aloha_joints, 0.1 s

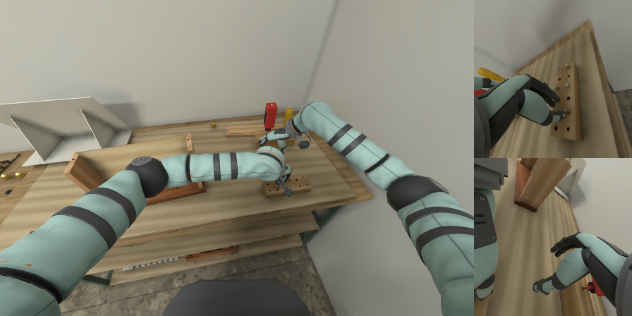R joints 59 42 -39 81 104 -82 -3, 564 -133 142, 0 0 -100, 43 90 0, 62, tips 12 2 105, 18 76 105, 4 77 105. L joints 76 12 -73 83 65 -71 66, 458 -158 86, 0 -1 -100, -71 70 0, 17, tips 13 -25 105, 18 -53 105, 4 -54 105. Torso joints 290. Base. Head 0 42. Camera 118 -2 579, 69 0 -73, 0 -100 0
[1.330, 0.210, -1.276, 1.445, 1.126, -1.235, 1.159, 0.21, 0.013, -0.025, 0.105, 0.018, -0.053, 0.105, 0.004, -0.054, 0.105, 1.030, 0.740, -0.688, 1.420, 1.820, -1.434, -0.057, 0.77, 0.012, 0.002, 0.105, 0.018, 0.076, 0.105, 0.004, 0.077, 0.105, 0.290, 0.000, 0.000, 0.000, -0.001, 0.732]

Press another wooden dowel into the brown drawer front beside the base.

[1.329, 0.213, -1.276, 1.447, 1.126, -1.235, 1.159, 0.20, 0.013, -0.025, 0.105, 0.018, -0.053, 0.105, 0.004, -0.054, 0.105, 1.029, 0.740, -0.689, 1.425, 1.818, -1.434, -0.053, 0.77, 0.012, 0.001, 0.105, 0.018, 0.077, 0.105, 0.004, 0.077, 0.105, 0.290, 0.000, 0.000, 0.000, -0.001, 0.732]
